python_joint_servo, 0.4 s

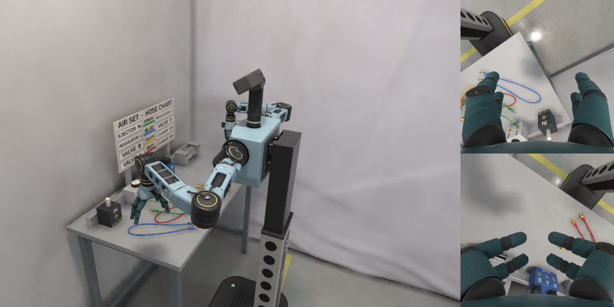R joints 91 104 -87 129 -88 93 84, 319 -409 240, 0 0 -100, -50 87 0, 26, tips 19 -21 109, 19 22 109, -19 21 109, -19 -21 109. L joints 126 107 -118 129 -94 102 84, 318 411 239, 0 0 -100, 50 87 0, 112, tips 19 66 131, 19 -66 131, -19 -66 131, -19 66 131. Torso joints 806. Base. Camera -320 1239 971, 32 -85 -42, -93 -38 4
right.servo_j([1.587, 1.823, -1.525, 2.246, -1.535, 1.620, 1.475])
right.gripper.move(0.026)
right.move_thumb(0.019, -0.021, 0.109)
right.move_index(0.019, 0.022, 0.109)
right.move_middle(-0.019, 0.021, 0.109)
right.move_ring(-0.019, -0.021, 0.109)
left.servo_j([2.195, 1.869, -2.053, 2.251, -1.634, 1.772, 1.464])
left.gripper.move(0.112)
left.move_thumb(0.019, 0.066, 0.131)
left.move_index(0.019, -0.066, 0.131)
left.move_middle(-0.019, -0.066, 0.131)
left.move_ring(-0.019, 0.066, 0.131)
torso.move(0.806)
base.move(0.000, 0.000, 0.000)

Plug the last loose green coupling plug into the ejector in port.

right.servo_j([1.587, 1.822, -1.526, 2.245, -1.536, 1.620, 1.474])
right.move_thumb(0.019, -0.022, 0.109)
right.move_index(0.019, 0.021, 0.109)
left.servo_j([2.170, 1.765, -2.110, 2.261, -1.626, 1.680, 1.633])
left.gripper.move(0.093)
left.move_thumb(0.019, 0.054, 0.131)
left.move_index(0.019, -0.054, 0.131)
left.move_middle(-0.019, -0.054, 0.131)
left.move_ring(-0.019, 0.054, 0.131)
